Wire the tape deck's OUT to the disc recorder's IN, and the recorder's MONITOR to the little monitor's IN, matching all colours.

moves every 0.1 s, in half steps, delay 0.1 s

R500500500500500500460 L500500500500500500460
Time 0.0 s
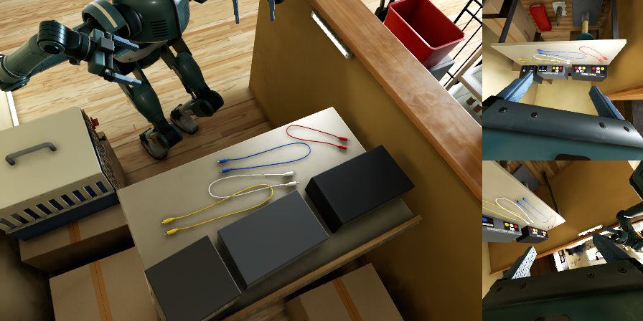C562 R438687423576561522482487598110e340702424 L523701496515563424599494514110e548725572

R510502498504502498460 L497504492496504504460e496506510
R527504494514504496460 L495512479491508510460e492518525
R554508487529508491460 L491524459482518524460e479550527
R581510478543512485460 L485536441474528536460
R599516473554516478460 L482544436464532546460
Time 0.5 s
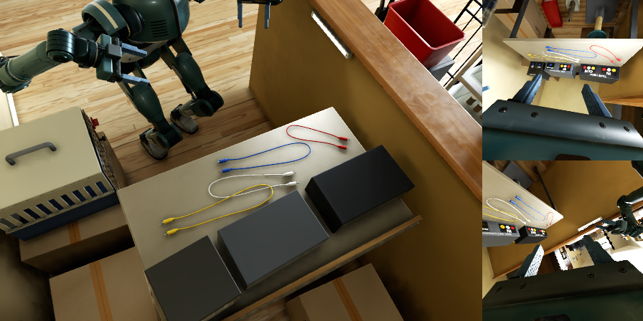C562 R448688421581551528486470594070e344702420 L521706488495554416599510501070e544735576

R606518468561518474460 L485544444462532552460
R602516467562520469465 L491540459462530555465
R596514465563522468500 L495534469464528556500
R584512465563524468500 L499528483465526560500e409592476
R573512463563528471500 L504522493468524563500e410580468
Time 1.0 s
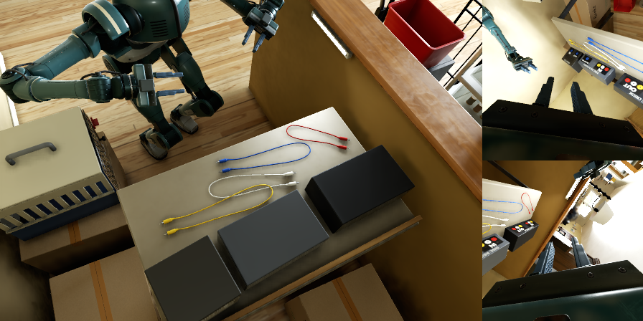C562 R474692413595510531487426566026e351705414 L519716477454510412578551465026e523764574

R557518460562532478500 L507514501471520563500
R544528459564534485500 L510510506473518564500
R530538463562530494500 L515506508477516562500
R516540466558522501500 L517504507484512558500
R508536470554518503500 L517502507488510553500
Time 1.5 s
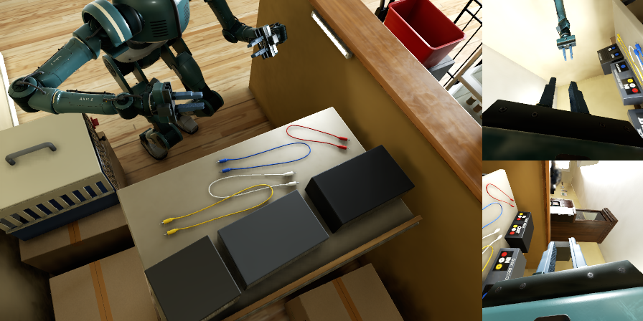C562 R485700403599490503490402520026e356710411 L523719479449462423534573441026e503777566

R500532470552516501500 L519502506490508550500
R493528472548514500500 L520502504493506547500
R486526471548514500500 L520500502497504548500
R480526469552518501500e487534515 L523500499500502554500
R472528465558522504500e484532518 L525500496504502562500
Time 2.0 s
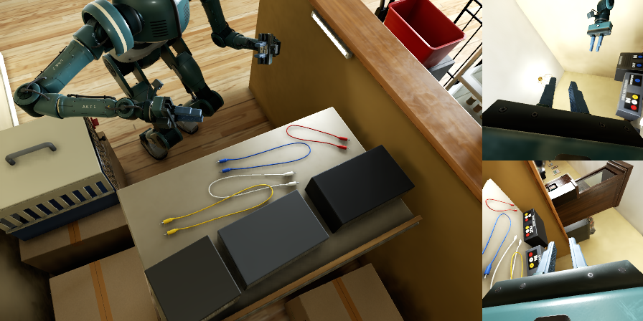C562 R482707395599494485491404475026e354719413 L528719480469438428496577436026e491781564

R467532465561528506500e484526518 L529502494507500568500
R464534468563534511500e487522515 L532502494510496570500
R459538474563540513500e494518510 L531508495510494573500
R454540480560542516500e498514506 L528514496507492573500
R445542483559542515500 L525524493507492573500
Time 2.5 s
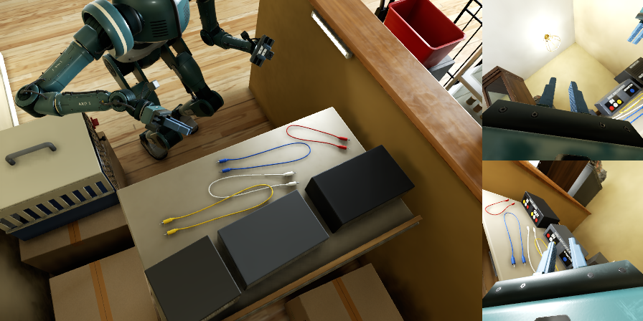C562 R472717388588521458483430430026e351724417 L536721478513437423451563440026e479783570

R437542487562540515500 L519536490507490573500
R428544487565538515500 L518546486507488573500
R421544489564534512500 L516550485507488573500
R417544491566528510500 L519548485511488572500
R419542495564522509500 L519544485521490567500
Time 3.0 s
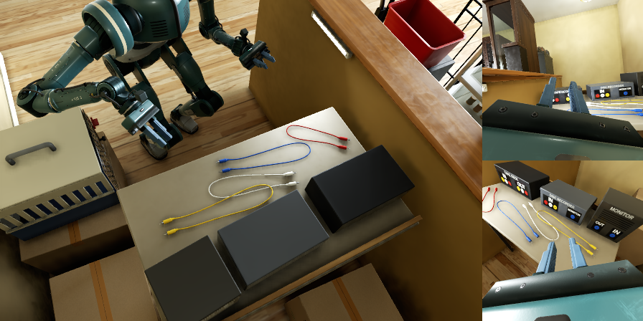C562 R453728385569556455463475411026e349730421 L540731475554465423426524437026e482781580

R433532497553516507500 L519544485534494565500e624470511
R452524497539512505500 L515546486543500560500
R473512497521506503500 L506542490547506555500
L500536494547508553500
L494524498538508542500
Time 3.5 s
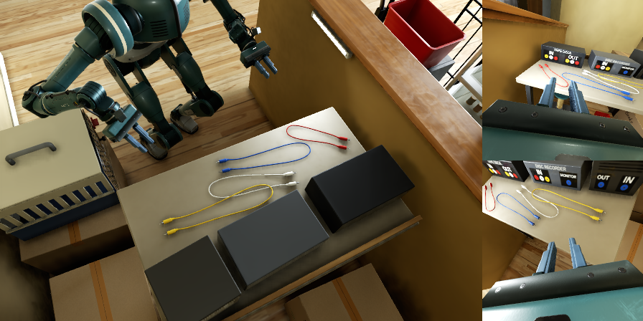C562 R442733384563571469455501411026e348735424 L543742472557524422419505442026e511772576

L494514500527508530500
L497508500515504516500
hold
L500500500500500503500
hold
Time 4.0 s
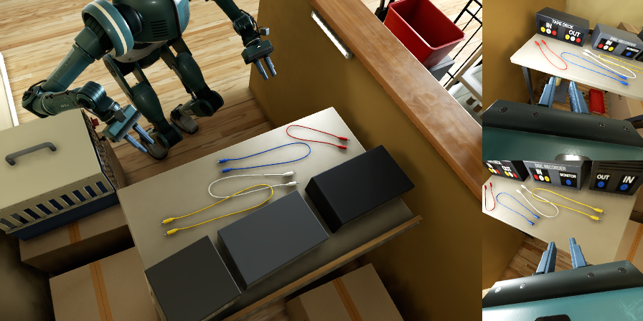C562 R442733384563571468455500411026e348735424 L542743472550542424416500445026e517769571

hold
hold
R500496500 L500496500
R500484500e500484500 L500484500e504480501
R500468500e500468500 L500466500e503464500
R500454500e500456500 L500454500e503456497
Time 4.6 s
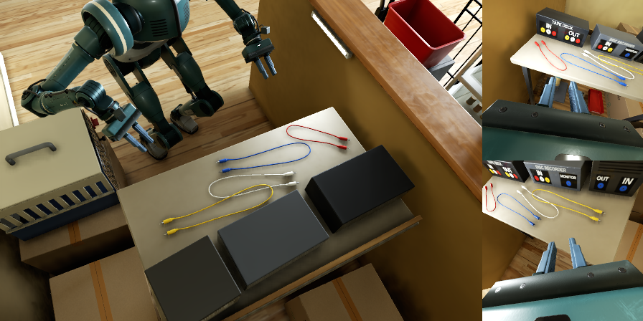C562 R442729384563571468455500411026e348731423 L542740472550542424416500445026e518765571

R500448500e501452496 L500448500e504456493
R500454500e501456499 L500454500e504456496
R500458500e500460500 L500458500e500458500
R500458500e500458500 L500460500e500458500
R500460500e500458500 L500460500e500458500
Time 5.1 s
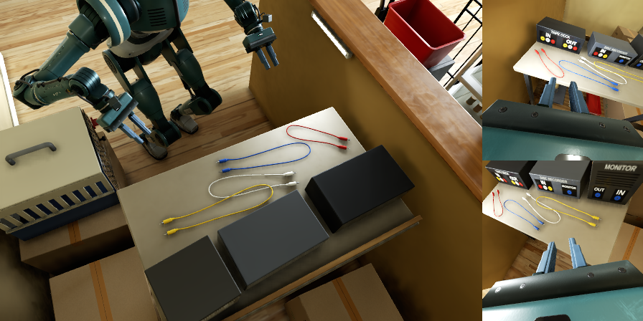C562 R442717384563571468455500411026e348719423 L542727472550542424416500445026e519754570

R500460500e500460500 L500460500e500458500
R500462500e500462503 L500460500e499460501
R500458500e500460500 L500458500e499458499
R500464500e500462503 L500464500e497460503
R500476500e498472506 L500476500e493466507
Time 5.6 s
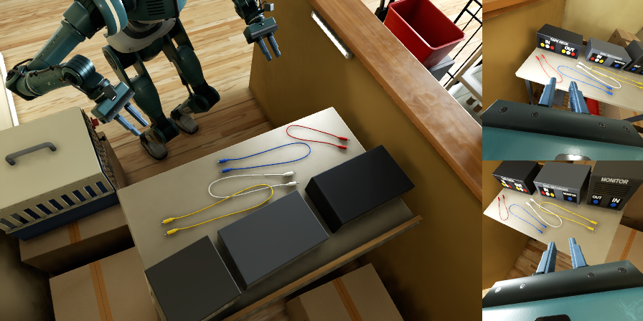C562 R442706384563571468455500411026e348709423 L542717472550542424416500445026e519743570

hold
hold
hold
hold
hold
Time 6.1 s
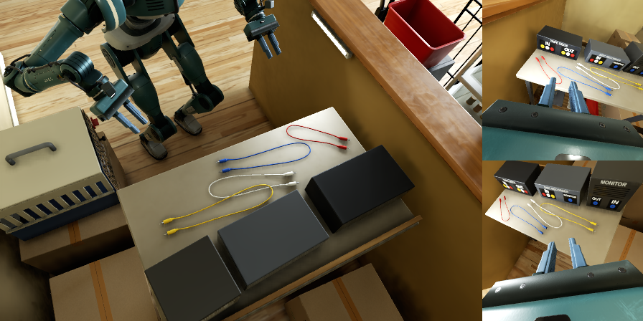C562 R442705384563571468455500411026e348707424 L542716472550542424416500445026e518741571

B501500499
B508498494
B518495486
B530492478
B541490470
B550487463
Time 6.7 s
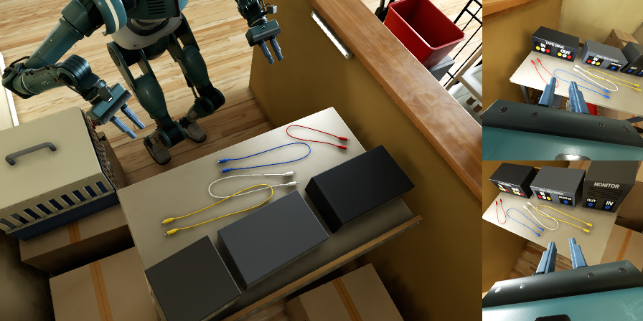C562 R440705376562570465451500413026e349707419 L544715459546542422414500449026e527741555

B557485458
B562483454
B564482452
B564482452
B562482453
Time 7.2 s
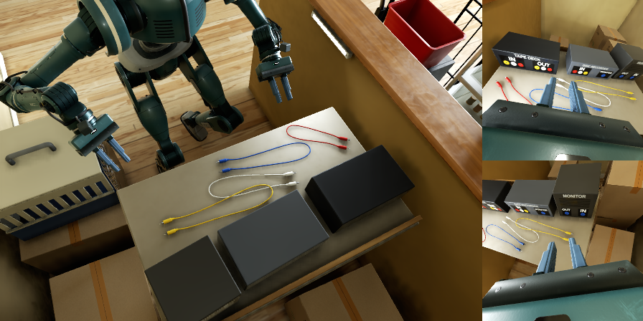C562 R432705348555571456437500422026e348707404 L548716412533542415407500464026e547741509

B558484456
B552486460
B544488467
B534491474
B524494482
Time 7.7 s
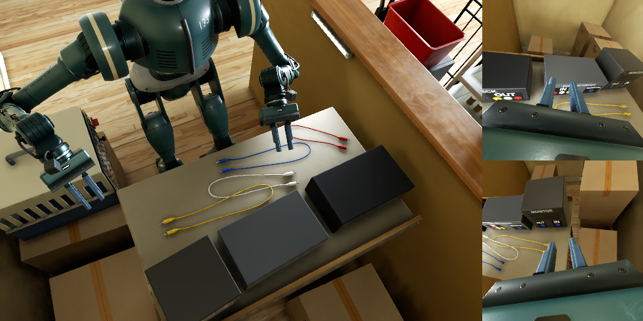C562 R421705323548571448427500432026e346707393 L545716370520542412402500478026e557741470

B513497490
hold
hold
hold
hold
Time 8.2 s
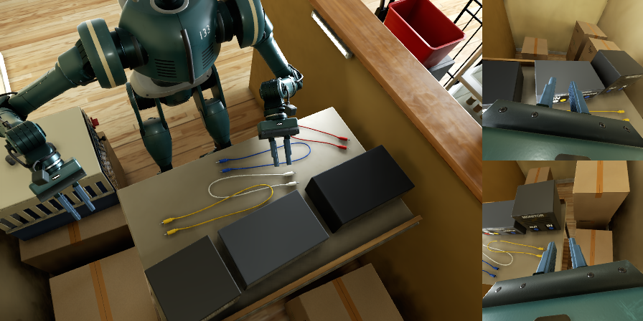C562 R418705320547571447425500434026e346707392 L544715364518542411402500480026e558741465

hold
hold
E503501
E521508
E551519
E582530
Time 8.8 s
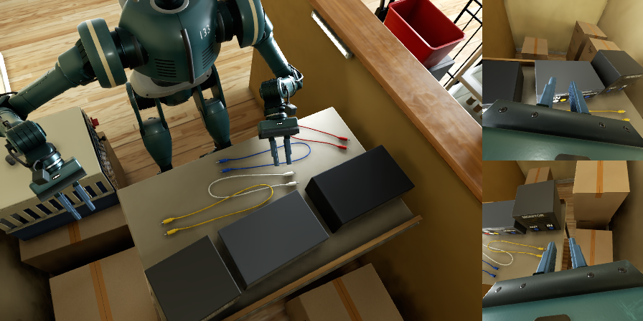C562 R418705320547571447425500434026e346707392 L544716364518542411402500480026e558741465

E600537
E598536
E574527
hold
hold
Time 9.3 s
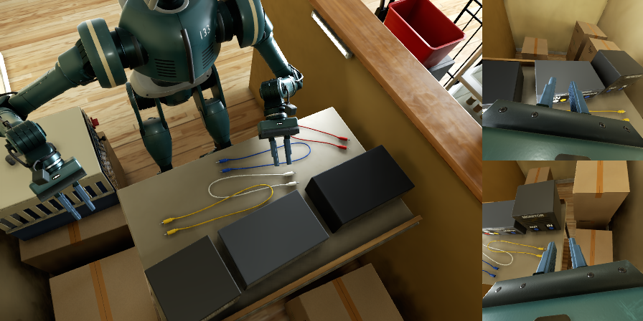C562 R418705320547571447425500434026e346707392 L544716364518542411402500480026e558741465

hold
hold
hold
hold
hold
L505512503500492503500
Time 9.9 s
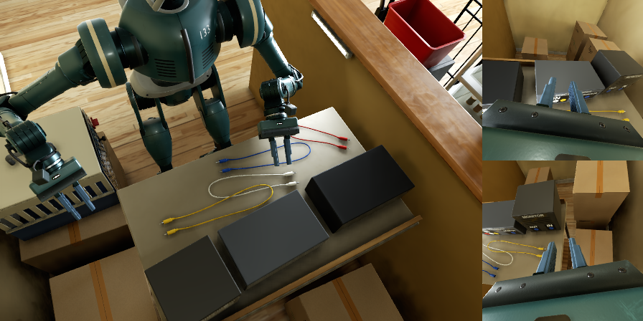C562 R418705320547571447425500434026e346707392 L544716364518542411402500480026e558741465

L512526508499482506500
L520546515501466507500
L525560521502454512500
L527570527503448513500
L530570530503446513500
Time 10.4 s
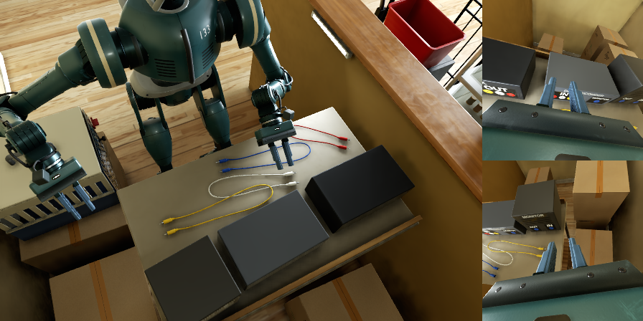C562 R418705320547571447425500434026e346707392 L549728368541545421413492451026e546748469

L528572531506442513500
L527568532509442514500e436520485
L524566532510442515500e444514479
L522564533511444514500
L518562534511444514500
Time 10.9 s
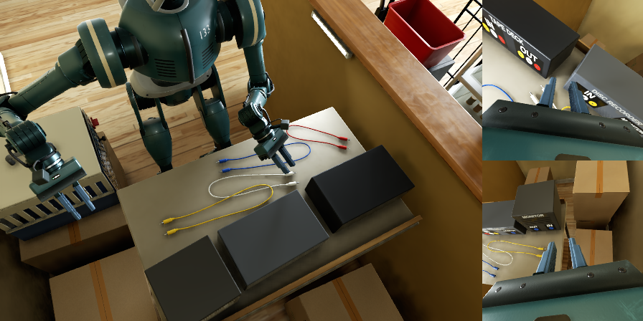C562 R418705320547571447425500434026e346707392 L556746376568557454451488414026e529753466

L515556534513444515500
L510546534516448516500e445500455
L503534529519454513500
L498520523516466510500
L497508515511478507500
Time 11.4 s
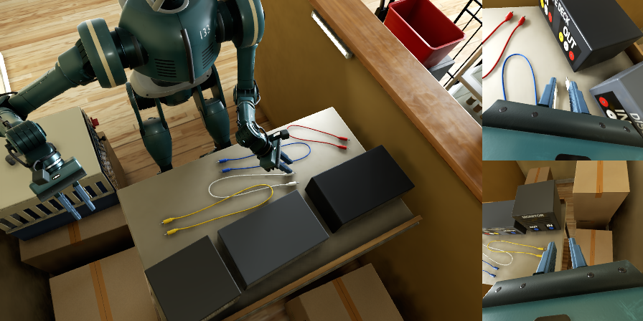C562 R418705320547571447425500434026e346707392 L558757384572569494493497400026e517753455

L498502507505488503500
L498500501
hold
hold
hold
hold
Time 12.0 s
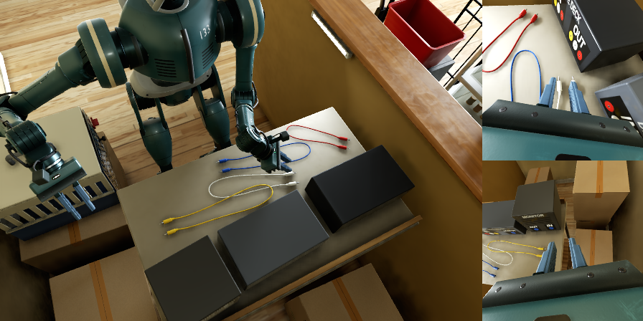C562 R418705320547571447425500434026e346707392 L558758385571571499499500400026e516753453

hold
L500514500500502500500
L499530498
L499544498501502502500
L497546497501504502500e510504518
L499542498e514504517
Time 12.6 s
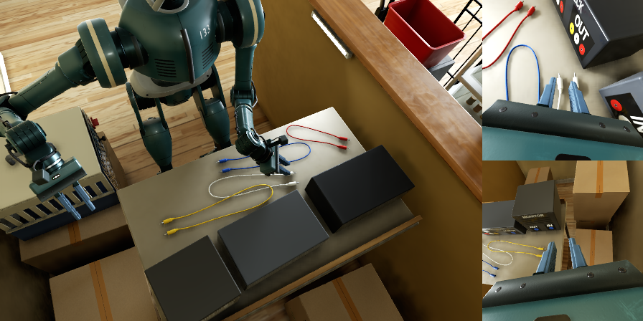C562 R418705320547571447425500434026e346707392 L557766385570571498497500400026e516754456

L500532500
L500520500
L500512500
L500506500
hold
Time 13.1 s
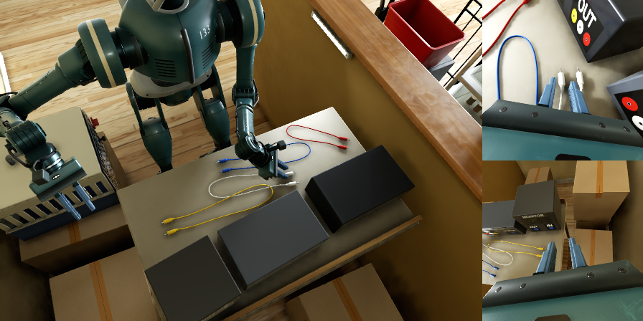C562 R418705320547571447425500434026e346707392 L557771385570571498496500400026e517754458

hold
L500502500
L500504500
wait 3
L500502500
L500504500
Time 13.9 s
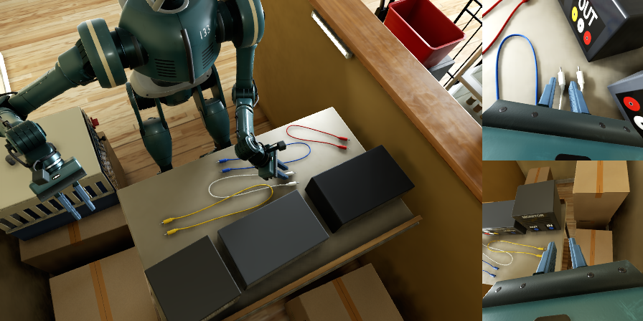C562 R418705320547571447425500434026e346707392 L557771385570571498496500400026e517754458

L500504500
hold
hold
L500502500
L500504500
L500504500
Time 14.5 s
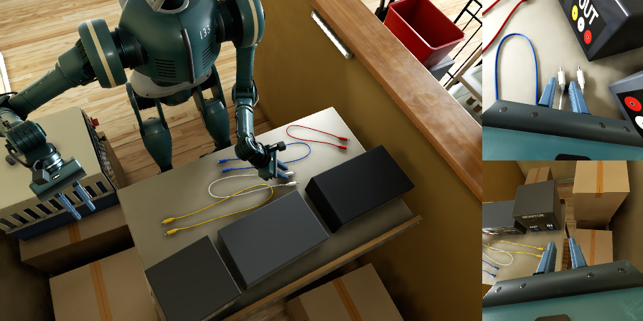C562 R418705320547571447425500434026e346707392 L557772385570571498496500400026e517754458

hold
hold
L500504500
hold
L500504500
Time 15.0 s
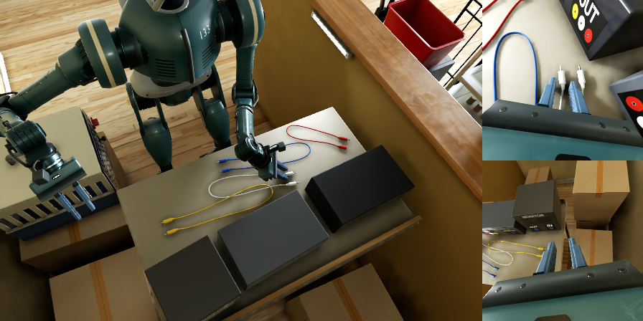C562 R418705320547571447425500434026e346707392 L557773385571571497496500400026e517754459

L500504500500500500500
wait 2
L506502501500498500500
L513498503500494500500
L518498503501492502500
L517500502501492502500
L508502501
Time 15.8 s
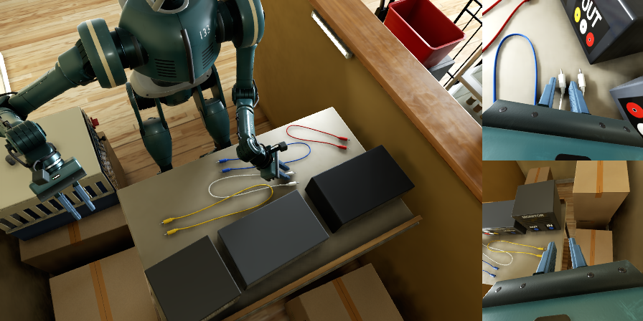C562 R418705320547571447425500434026e346707392 L560773385570571501501500400026e517754457

L503504500
hold
hold
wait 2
L500502500500500500474
hold
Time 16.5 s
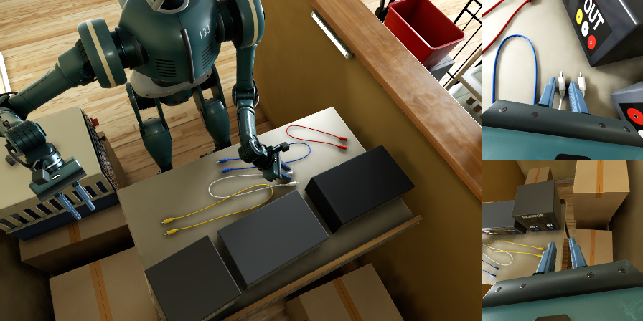C562 R418705320547571447425500434026e346707392 L560773385570571501502500400024e517754457

L501500502
L501500502
hold
hold
L502500499500502500500
L501494494500508500500
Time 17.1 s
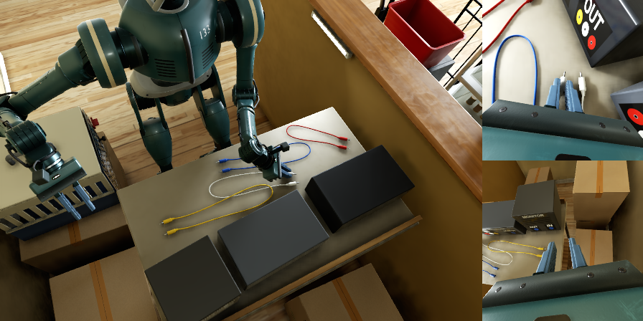C562 R418705320547571447425500434026e346707392 L561773385570571501501500400011e517754457

L498484488500516497500
L494470477500530497500
L485460466499542498500
L474456459497548500500e526500510
L460458455500552500500e526498507
